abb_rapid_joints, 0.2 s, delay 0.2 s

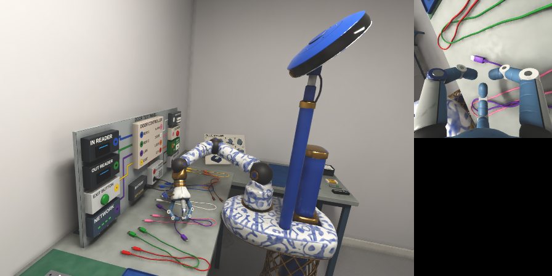R joints 41 81 87 116 123 -62 -53, 387 227 59, -27 46 -85, 42 -74 -53, 23, tips 0 -19 132, 17 10 132, -17 10 132. Torso joints 572. Base. Camera 137 1055 663, 19 -95 -24, -97 -22 8
MoveAbsJ [40.7,80.5,87.0,116.2,122.8,-62.1,-52.7], vmax, fine, tool0;
g_MoveTo 23.2;
Set_thumb [0.0,-19.4,132.3];
Set_index [16.8,9.9,132.1];
Set_middle [-17.2,10.1,132.5];
Set_torso [572.4];
Set_base [0.0,0.0,0.0];

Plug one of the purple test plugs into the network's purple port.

MoveAbsJ [34.9,81.7,90.2,107.6,127.5,-73.5,-66.6], vmax, fine, tool0;
Set_thumb [0.0,-19.3,133.1];
Set_index [17.3,10.2,132.1];
Set_middle [-17.1,10.0,132.6];
